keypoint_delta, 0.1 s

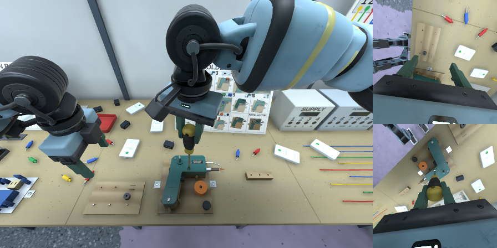R 8 261 223, -1 100 0, -91 -1 41, 31. L -235 320 196, 0 100 0, -1 0 100, 80. Base. Head 0 45. Camera 497, 0 71 71, 100 0 0

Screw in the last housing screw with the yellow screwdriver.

R499502500468500505536500496 L500499501 B500500500 E500499
